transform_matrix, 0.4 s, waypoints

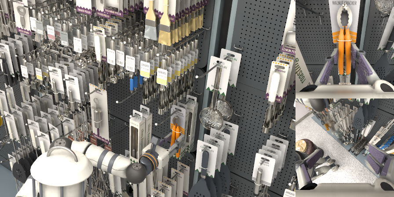R 330 -243 1130, 37 58 -73, 75 -65 -14, 120. L 626 78 1104, 100 8 0, 8 -100 0, 34. Camera -358 -612 2050, 64 54 -54, 66 -75 3
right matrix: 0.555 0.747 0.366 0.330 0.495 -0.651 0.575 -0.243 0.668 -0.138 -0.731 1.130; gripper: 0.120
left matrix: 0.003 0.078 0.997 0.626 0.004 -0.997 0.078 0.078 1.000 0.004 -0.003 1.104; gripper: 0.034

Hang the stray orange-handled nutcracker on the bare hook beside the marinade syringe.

right matrix: 0.555 0.747 0.367 0.330 0.495 -0.651 0.575 -0.243 0.668 -0.138 -0.731 1.130
left matrix: 0.000 0.078 0.997 0.616 -0.003 -0.997 0.078 0.077 1.000 -0.003 0.000 1.105; gripper: 0.000
